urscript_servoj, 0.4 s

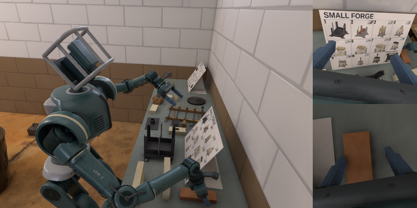R joints 51 19 -53 70 -144 71 34, 629 -129 38, 43 8 -90, 8 -100 -5, 77. L joints 37 69 -15 129 -113 67 26, 487 269 342, 78 -30 -55, -37 -93 0, 110. Torso joints 357. Base. Camera 422 -790 826, -5 90 -44, 100 7 2
servoj([0.8905, 0.3299, -0.9242, 1.2223, -2.5068, 1.2479, 0.5972]) # right
rq_move(76) # right
servoj([0.6533, 1.2025, -0.2687, 2.2471, -1.9793, 1.1739, 0.4483]) # left
rq_move(0) # left
set_torso([0.357])
set_base([0.000, 0.000, 0.0000])

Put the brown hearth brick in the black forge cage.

servoj([0.9001, 0.3092, -0.9434, 1.1947, -2.5376, 1.2544, 0.6108]) # right
rq_move(77) # right
servoj([0.6601, 1.1993, -0.2711, 2.2440, -1.9777, 1.1778, 0.4464]) # left
set_base([0.001, 0.000, 0.0003])
